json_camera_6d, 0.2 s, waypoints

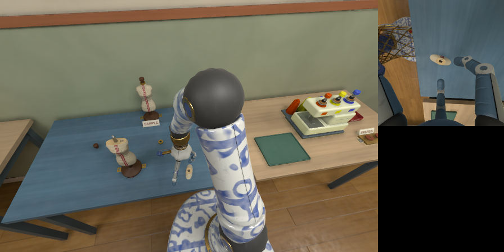R -33 174 759, 0 66 75, 27 -73 63, 108, tips 0 -111 127, 33 19 146, -33 18 147. Base. Camera 803, 0 -66 -76
{"arm": {"position": [-0.033, 0.174, 0.759], "rotation": [-0.963, -0.202, 0.178, 0.269, -0.726, 0.633], "gripper": 0.108, "thumb": [0.000, -0.111, 0.127], "index": [0.033, 0.019, 0.146], "middle": [-0.033, 0.018, 0.147]}, "base": [0.000, 0.000, 0.000]}

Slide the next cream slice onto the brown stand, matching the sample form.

{"arm": {"position": [-0.009, 0.204, 0.787], "rotation": [-0.990, -0.105, 0.094, 0.141, -0.746, 0.651], "gripper": 0.108, "thumb": [0.000, -0.111, 0.127], "index": [0.033, 0.019, 0.146], "middle": [-0.034, 0.019, 0.148]}, "base": [0.000, 0.000, 0.000]}
